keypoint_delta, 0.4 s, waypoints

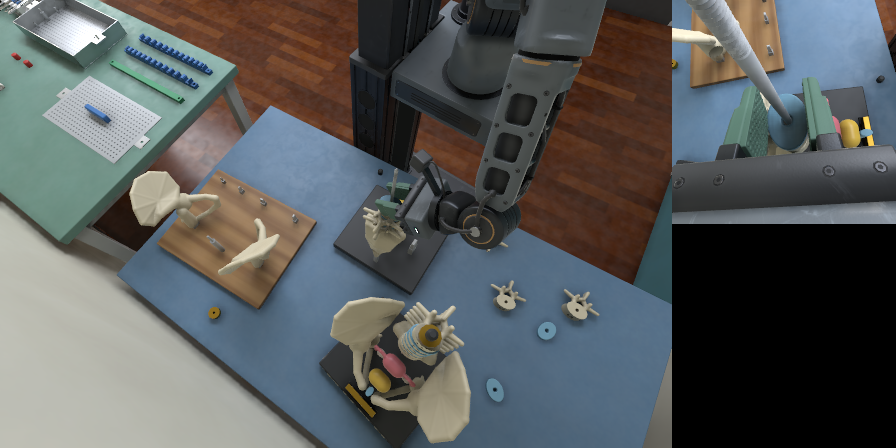R 59 577 304, -73 49 48, 55 0 83, 31. Base. Camera 868, -7 91 41, 100 7 0

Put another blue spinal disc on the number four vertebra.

R500500498479499467523499533 B500500500
